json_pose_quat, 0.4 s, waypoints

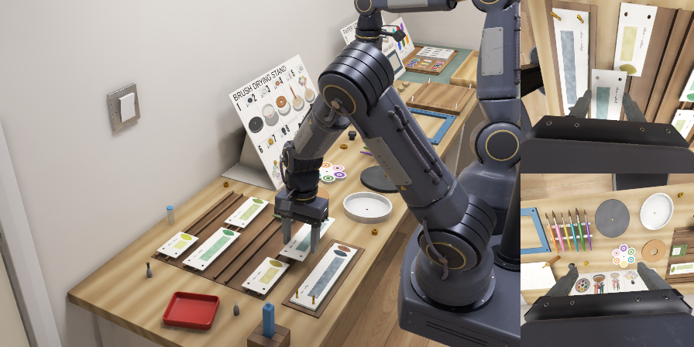R 440 -335 270, 0 0 -100, 0 100 0, 110. L 393 150 52, 0 0 -100, 100 0 0, 57. Camera -48 1055 790, 45 -75 -48, -86 -51 -2
{"right": {"position": [0.440, -0.335, 0.270], "rotation": [0.001, 0.000, -1.000, 0.000], "gripper": 0.110}, "left": {"position": [0.393, 0.150, 0.052], "rotation": [0.001, 0.706, 0.708, 0.002], "gripper": 0.057}}

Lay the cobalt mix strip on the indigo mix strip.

{"right": {"position": [0.441, -0.335, 0.271], "rotation": [0.002, 0.000, -1.000, 0.001]}, "left": {"position": [0.337, 0.216, 0.052], "rotation": [-0.001, 0.706, 0.708, 0.001], "gripper": 0.047}}
